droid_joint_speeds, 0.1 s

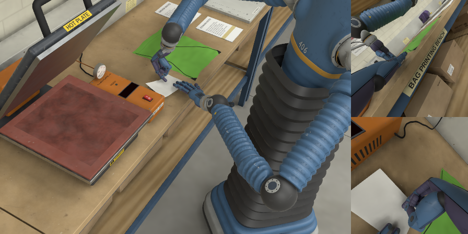R joints 44 61 -60 123 -124 95 -71, 530 -300 873, -25 36 -90, 53 -73 -44, 0, tips 22 47 91, 16 41 142, 6 34 80, -9 32 71. L joints 54 32 -93 120 25 -33 32, 442 -157 812, 10 -35 -93, -25 90 -36, 31, tips 62 -120 84, 27 -161 111, 4 -171 118, -18 -163 112. Torso joints 457. Camera 1073 1242 2157, -27 -68 -68, -95 28 11

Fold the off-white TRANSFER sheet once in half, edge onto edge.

[0.00, 0.00, 0.00, 0.00, 0.00, 0.00, 0.00, 1.00, 0.000, 0.000, 0.000, -0.002, 0.016, 0.005, 0.000, 0.000, 0.000, 0.000, 0.000, 0.000, 0.13, 0.06, 0.02, 0.09, 0.15, -0.03, -0.01, 0.74, 0.000, 0.000, 0.000, 0.000, 0.000, 0.000, 0.000, 0.000, 0.000, 0.000, 0.000, 0.000, 0.000]
